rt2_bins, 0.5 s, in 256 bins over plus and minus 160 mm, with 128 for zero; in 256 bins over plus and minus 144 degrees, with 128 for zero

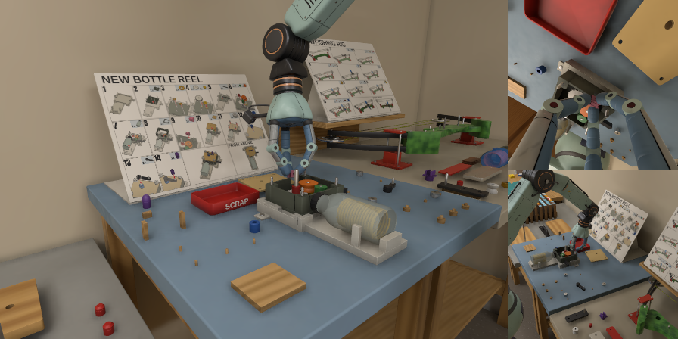R 436 173 74, -26 16 -95, -2 -99 -16, 11, tips 0 -13 146, 12 7 147, -12 7 146. Base. Camera -22 610 243, 77 -58 -26, -60 -80 -1

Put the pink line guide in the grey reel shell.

0 127 127 127 127 121 127 255 128 128 128 128 128 128 128 128 128 128 128 128
